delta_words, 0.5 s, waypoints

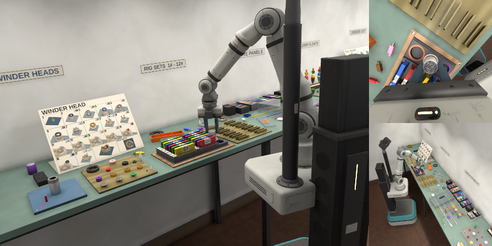R 94 447 1339, 3 100 9, 95 0 -31, 37. Base. Camera 509, -2 28 96, 100 8 0

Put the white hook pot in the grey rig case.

R down 17 close 5
